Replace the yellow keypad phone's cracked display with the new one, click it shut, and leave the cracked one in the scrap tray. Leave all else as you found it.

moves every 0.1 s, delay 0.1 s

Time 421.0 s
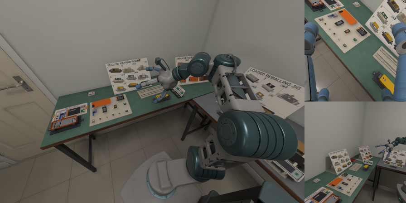C543 R502578365435562543572533561160t500407658i593500658m500593658r407500658e554550276

hold
R500497500
R500491500e500491500
R500483500e500482500
R500476500e500478501
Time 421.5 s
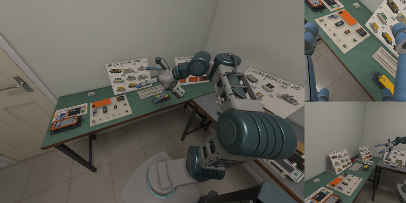C543 R502578365435562543572533561160t500407658i593500658m500593658r407500658e554551276

R500474500e500479502
R500476500e500479502
R500479500e500479501
R500481500e500479500
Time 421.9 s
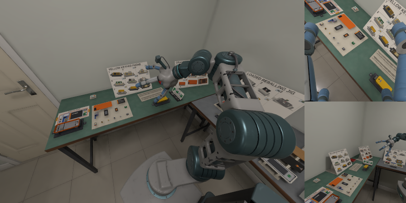C543 R502576365435562543572533561160t500407658i593500658m500593658r407500658e554550277

R500483500e500479498
R499489500e500483497
hold
R500500500
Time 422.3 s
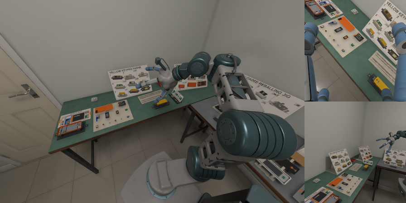C543 R502578365435562543572533561160t500407658i593500658m500593658r407500658e554550276

hold
hold
hold
B500500497
B500500489
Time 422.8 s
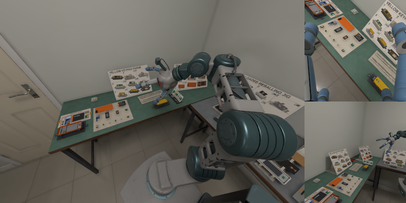C543 R502578365435562543572533561160t500407658i593500658m500593658r407500658e554550276

B500500476
B500500463
R501500500 B500500452
B500500443
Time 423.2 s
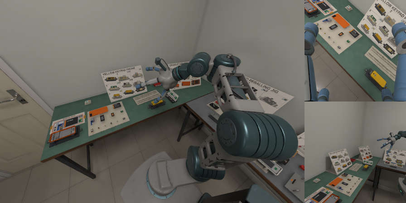C543 R502578365435562543572533561160t500407658i593500658m500593658r407500658e554550276

B500500435
B500500430
B500500427
B500500425
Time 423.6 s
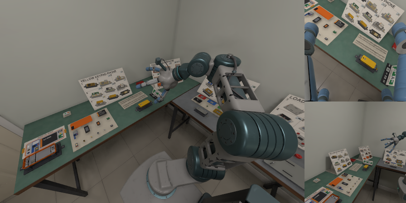C543 R502578365435562543572533561160t500407658i593500658m500593658r407500658e554550277

B500500425
R501500500 B500500427
B500500432
B500500439
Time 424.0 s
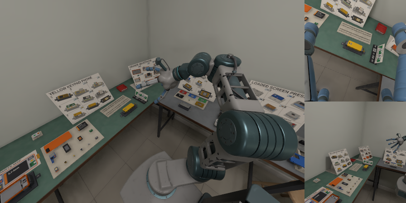C543 R502578365435562543572533561160t500407658i593500658m500593658r407500658e554550277

R499499500 B500500448
B500500458
R499500500 B500500469
B500500481
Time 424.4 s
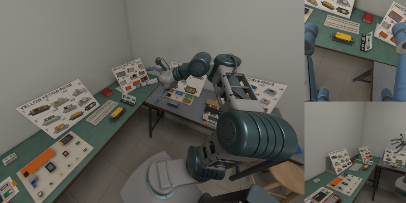C543 R502578365435562543572533561160t500407658i593500658m500593658r407500658e554550276

B501500493
R499500500 B507500500
B519500502
B532500501
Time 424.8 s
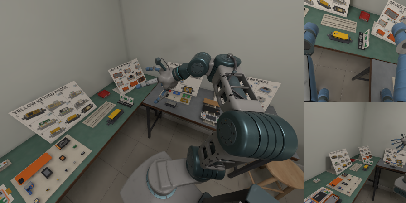C543 R502578365435562543572533561160t500407658i593500658m500593658r407500658e554550276

B542500500
B550500500
B557500500
B562500499
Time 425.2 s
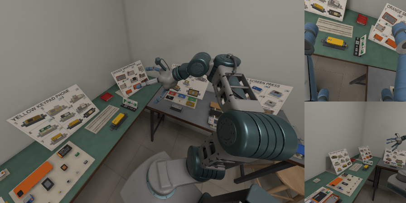C543 R502578365435562543572533561160t500407658i593500658m500593658r407500658e556550274

B563500499
B561500499
B557500500
B550500500
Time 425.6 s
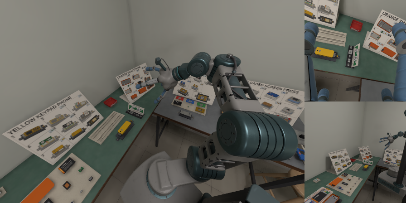C543 R502578365435562543572533561160t500407658i593500658m500593658r407500658e556550273

B541500500
B530500500
B518500500
hold
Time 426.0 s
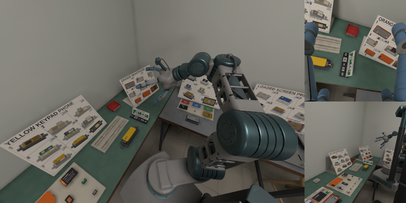C543 R502578365435563543572533561160t500407658i593500658m500593658r407500658e555550275

hold
B500500500
Ri503500499r497500499
Ri512500494r488500494
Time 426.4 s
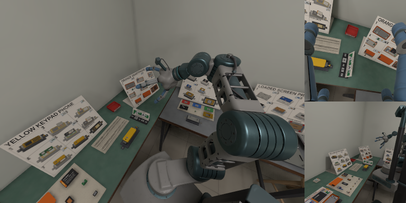C543 R502578365435562543572533561160t500407658i593500658m500593658r407500658e554550276

Ri519500490r481500490
Ri520500488r480500488
Ri518500488r482500488
Ri513500489r487500490
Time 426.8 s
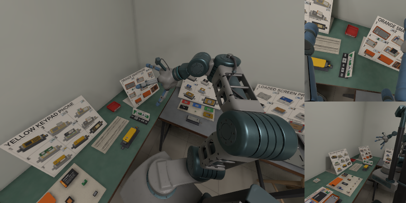C543 R502578365435562543572533561160t500407658i613500647m500593658r387500647e554550276

Rr491500493
hold
Rt500502500i502500498m500498500
R496503498t500512500m500488500
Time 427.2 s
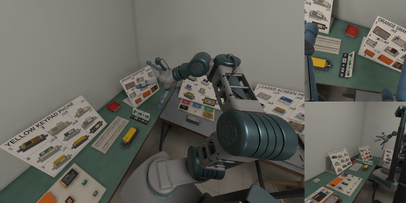C543 R502578365435562543572533561160t500407658i623500639m500593658r377500639e554550276

R490508495
R481514491501498494500t500511499m500489499
R474521487503495486500t500511499m500490499
R474522487505493480500t500512500m500489500
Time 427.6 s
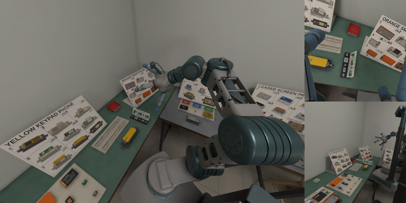C543 R496583363438566542572528563140t500421657i624500638m500580658r376500638e554550273

R480519489505492478500t500513500m500488500
R483517490504490477500t500513500m500488500e523504527
R483518491503487475500t500512500m500488500e516498542
R482519491503484473500t500512500m500488500e498493548
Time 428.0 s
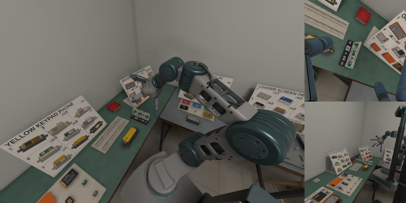C543 R487592358455580539567501574109t500438657i624500638m500566657r376500638e562553277

R481521490503481473500t500512500m500488500
R480523489503479474500t500512500m500488500
R480525490503476477500t500512500m500488500
R481527491503473481500t500510500m500488500e473498525
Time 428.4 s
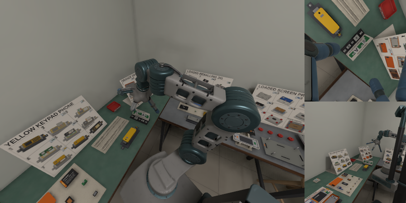C543 R481600354475591533543479588083t500451657i624500638m500553658r376500638e556550294

R482528491503470485500t500505500m500489500e485500522
R483528491504469488500t500503500m500495500e492500516
R483529491503469490500m500497499
R484529491502468491500t500507498i498500501m500491497r502500501
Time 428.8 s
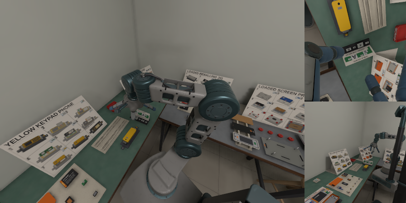C543 R473613350484594529489469594061t500461657i624500638m500541658r376500638e548550303

R484531492499468491500t500502499i500500499m500496499r500500499
R485531492496469490500t500498501i501500499m500500501r499500499
R485533493494470489500t500496501
R486535494492471489500
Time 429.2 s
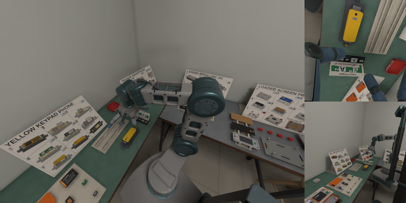C543 R466627346487597520443476578056t500462657i624500638m500537657r376500638e541550307

R486539494491472489500
R486543495490475490500
R489544496492482493500
R493542497495489497500
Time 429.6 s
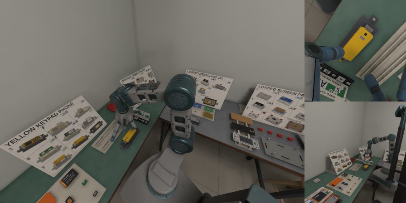C543 R460645343498600503414497551059t500461657i624500638m500539658r376500638e525551314

R497532498498495499500
R499521499
R500510500
R501503500
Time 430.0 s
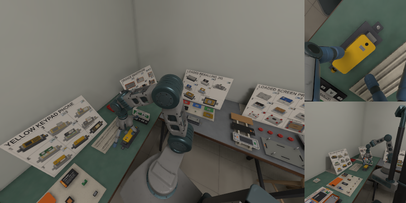C543 R459657342501600500411501545059t500461657i624500638m500539658r376500638e516554319

hold
hold
R501502503
R502505505
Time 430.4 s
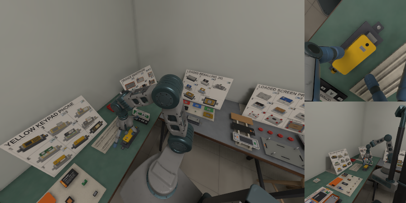C543 R459658342500600500411500545059t500461657i624500638m500539658r376500638e516554319

R502513505500501500500
R501521503e492508503
R500524501
R500522500
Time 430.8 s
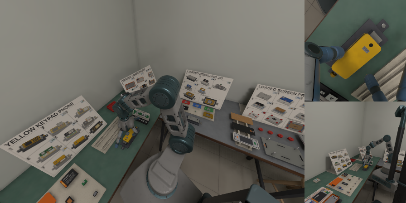C543 R460664344500600500411500546059t500461657i624500638m500539658r376500638e513556320

R500519500
R500515501
R501510500
R500507500
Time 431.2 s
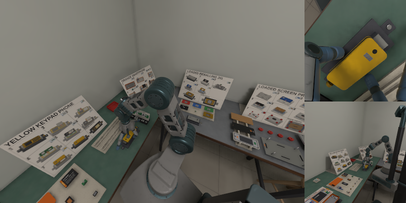C543 R460672344500600500411500546059t500461657i624500638m500539658r376500638e509558322

hold
hold
hold
Rt500505500m500494500
Rt500511500m500488500
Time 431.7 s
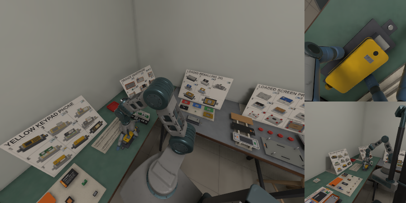C543 R460673344500600500411500546059t500461657i624500638m500539658r376500638e508559323

Rt500511500m500488500
Rt500506500m500496500
Rt500506497i497500502m500489495r503500502
Rt500516491i493500506m500473485r507500506
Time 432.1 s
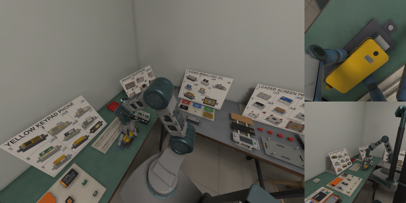C543 R460673344500600500411500546044t500468658i624500638m500531659r376500638e508559323

Rt500526485m500460474
Ri493500505r507500505
Rt500527487i493500505m500461476r507500505
R500498500i493500505r507500505
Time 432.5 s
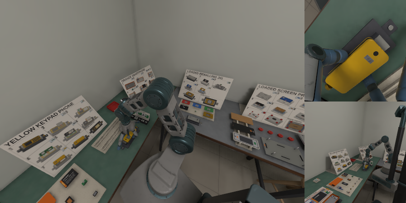C543 R460673344500600500411500546041t500469656i617500643m500529657r383500643e508559323

R500496500i493500505r507500505
R500495500i493500505r507500505
R500493500i493500504r507500504
R500495500i493500504r507500504
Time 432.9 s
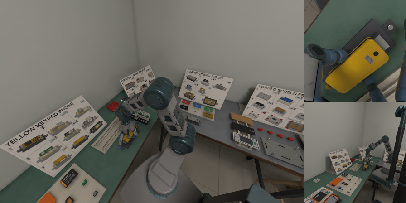C543 R460672344500600500411500546041t500469656i609500649m500529657r391500649e509558322

R500497500i492500504r508500504
R500497500
R500496500i495500503r505500503
R500494500
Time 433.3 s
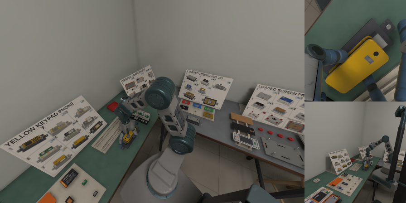C543 R460670344500600500411500546041t500469656i601500654m500529657r399500654e510558322

R499491500
R496487501
R489484503
R474484508500498500500
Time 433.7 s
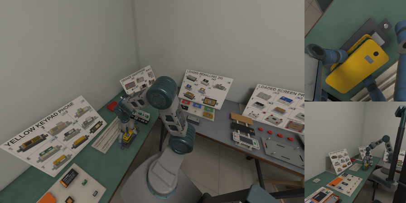C543 R459667344500600500411500546041t500469656i598500656m500529657r402500656e511557321

R461488513500497500500
R454496515500497500500
R454504514500497500500
R461511512
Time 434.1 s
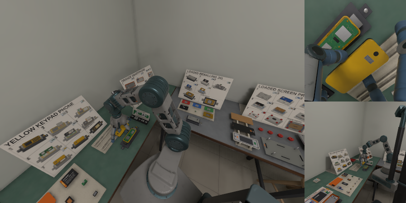C543 R447662348500600500410500544041t500469656i598500656m500529657r402500656e502559326

R470516509501498500500
R482516506
R492513503e493509503
R498507500500500501500
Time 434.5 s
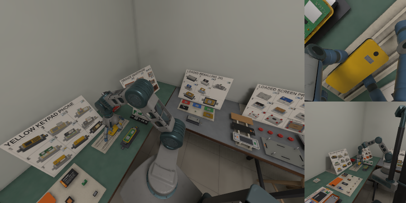C543 R431668353501600500409501541041t500469656i598500656m500529657r402500656e488565330

hold
hold
hold
R501505501t500521491i499500500m500467481r501500500
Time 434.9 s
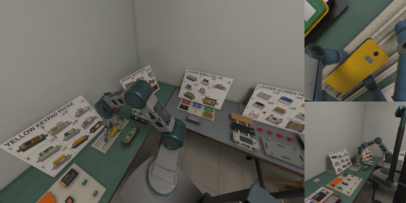C543 R431669353500600500409500541041t500469656i598500656m500529657r402500656e488566331

R500511501500501500500t500516494m500474487
R499515501t500513496m500479490
R500516500t500511497m500482493
R500512500t500509497m500485494
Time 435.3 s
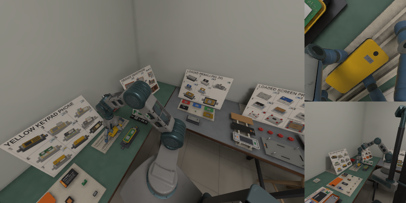C543 R431673354500600500409500541042t500468657i597500656m500529657r403500656e486568331

R500508500t500507498m500490496
R500503500t500502499m500496498
Rt500499500m500501500
Rt500497500m500502500
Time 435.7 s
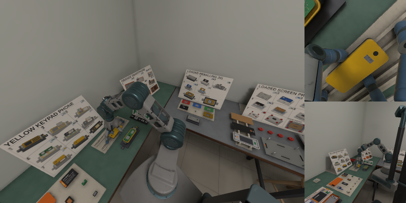C543 R430677354500600500409500541044t500468657i597500656m500530657r403500656e485569332

Rm500502500
hold
Rt500501500
Rt500501500
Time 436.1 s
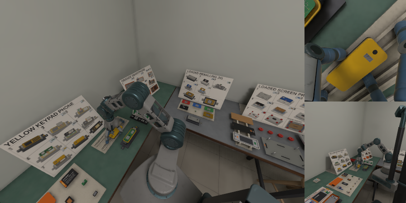C543 R430677354500600500409500541048t500465657i597500656m500532657r403500656e485569332

hold
hold
R500493500
R501485499
R504474498i508500496m500502500r492500496
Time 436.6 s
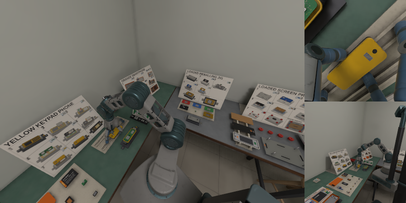C543 R431675354500600500409500541048t500466657i597500656m500533657r403500656e485569332

R510467497500501500500t500505500i527500482m500495500r473500482
R524471493500502500500t500511500m500489500
R537480488500502500500t500511500m500489500
R544490485500502500500t500503500m500498500
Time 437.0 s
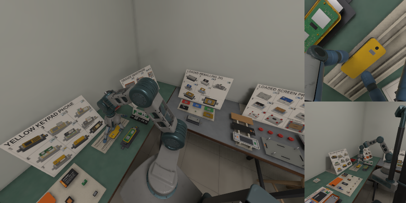C543 R436664352500600500410499543039t500471657i617500644m500529657r383500644e494562328

R545498485500502500500t500504499i501500500m500494498r499500500
R540505487499502499500t500504500i501500499m500496500r499500499
R532509489499502499500t500503499i499500501m500494498r501500501
R520511493t500507497i496500504m500489495r504500504
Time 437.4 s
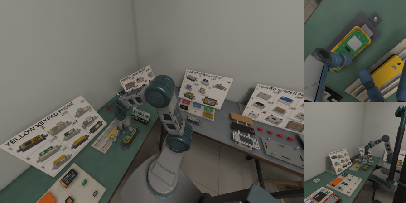C543 R456663345499600500411499546023t500479657i624500639m500521657r376500639e509556322

R510510497t500501500i500500499m500499500r500500499
R504507499t500504499i498500502m500495498r502500502
Rt500498502i503500498m500505503r497500498
R500500500t500501500i501500499m500499500r499500499
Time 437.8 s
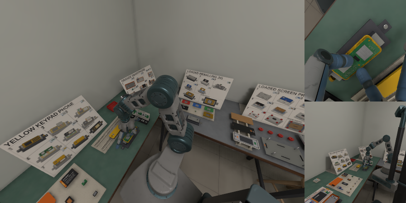C543 R460667344500600500411500546013t500483656i622500640m500515655r378500640e512556321

Rt500497502i502500498m500505503r498500498
Rt500502499i500500499m500497499r500500499
Rt500499501i501500499m500503502r499500499
Rt500499501
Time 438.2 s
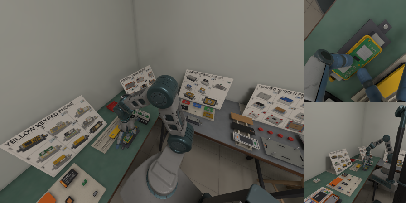C543 R460666344500600500411500546016t500482656i623500639m500517656r377500639e512556321

R499501500
R499503500e499504499
R499503500
R500502500
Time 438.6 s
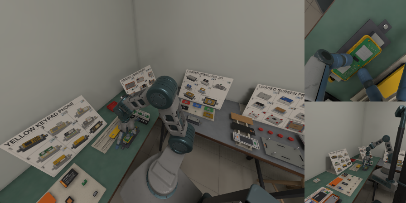C543 R460667344500600500411500546020t500480658i624500638m500519658r376500638e511557321

R500503501
R500503501
R500503500
R500504500
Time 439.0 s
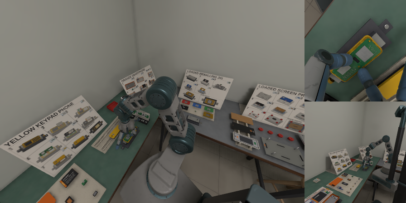C543 R460668344500600500411500546020t500480658i624500638m500520658r376500638e511557321

R500506500
R501505500
hold
hold
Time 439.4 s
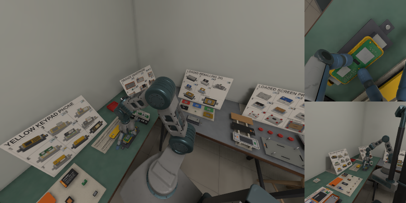C543 R460670344500600500411500546019t500481657i624500638m500519657r376500638e510558322

Rt500501500m500499500
Rt500504498i498500502m500494497r502500502
Rt500505497i493500506m500492496r507500506
hold
Ri493500506r507500506
Ri493500505r507500505
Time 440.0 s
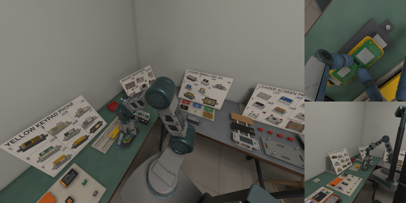C543 R460670344500600500411500546017t500482657i619500642m500518657r381500642e510558322

Ri493500505r507500505
R500500500t500504499i494500504r506500504
R500496500i493500505r507500505
R499491500
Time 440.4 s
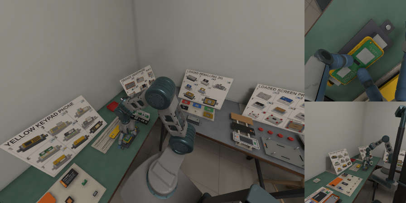C543 R460670344500600500411500546017t500482656i611500648m500518657r389500648e510558322

R495487502
R488485504i499500500r501500500
R474486509500499500500
R463488514
